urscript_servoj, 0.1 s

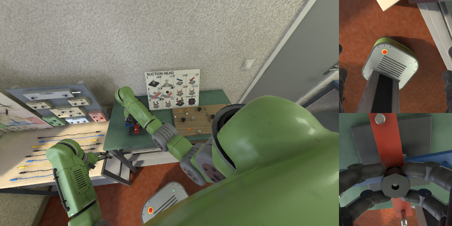R joints -10 15 50 42 129 135 -96, 587 -105 80, 0 0 -100, -56 -83 0, 18, tips 18 -18 131, 18 16 131, -18 13 131, -18 -13 131. L joints -1 -33 79 64 125 142 -116, 435 191 70, 0 0 -100, 48 -88 0, 126, tips 18 74 147, 18 -74 147, -18 -74 147, -18 74 147. Torso joints 746. Base. Head -35 52. Camera 95 -43 737, 51 -36 -79, -57 -82 0
servoj([-0.1829, 0.2540, 0.8747, 0.7308, 2.2600, 2.3554, -1.6774]) # right
rq_move(218) # right
set_thumb([0.018, -0.018, 0.131]) # right
set_index([0.018, 0.016, 0.131]) # right
set_middle([-0.018, 0.013, 0.131]) # right
set_ring([-0.018, -0.013, 0.131]) # right
servoj([-0.0201, -0.5806, 1.3873, 1.1129, 2.1731, 2.4791, -2.0190]) # left
rq_move(0) # left
set_thumb([0.018, 0.074, 0.147]) # left
set_index([0.018, -0.074, 0.147]) # left
set_middle([-0.018, -0.074, 0.147]) # left
set_ring([-0.018, 0.074, 0.147]) # left
set_torso([0.746])
set_base([0.000, 0.000, 0.0000])
set_head([-0.6097, 0.9012])

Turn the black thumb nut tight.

servoj([-0.1837, 0.2752, 0.8215, 0.7756, 2.2403, 2.3842, -1.3917]) # right
rq_move(217) # right
set_thumb([0.018, -0.019, 0.131]) # right
set_middle([-0.018, 0.007, 0.131]) # right
set_ring([-0.018, -0.007, 0.131]) # right
servoj([-0.0203, -0.5795, 1.3870, 1.1118, 2.1730, 2.4792, -2.0189]) # left
set_base([0.000, 0.000, 0.0002])
